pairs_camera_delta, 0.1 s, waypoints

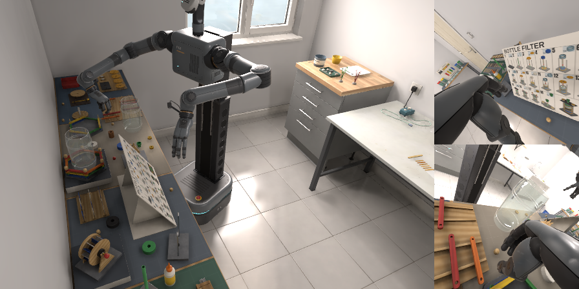R -707 -216 1949, -7 79 61, 91 30 -30, 20, tips 17 29 123, 25 65 125, 6 65 124, -13 41 66. L -170 11 1408, -5 79 61, 16 -59 79, 96, tips 17 13 122, 29 -106 123, 6 -107 125, -18 -107 121. Base. Camera 1143, 6 -79 -61

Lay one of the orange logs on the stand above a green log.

R: position x=+5 y=-7 z=+9 rotation rx=-0.5 ry=+7.1 rz=+5.4 grip=+1 thumb thumb_x=+0 thumb_y=-2 thumb_z=+0 index index_x=+0 index_y=+1 index_z=+0 middle middle_x=+0 middle_y=+0 middle_z=+0 ring ring_x=+0 ring_y=+0 ring_z=+0 | L: position x=+0 y=+0 z=+0 | base forward=+0 left=+0 turn_left=+0.0
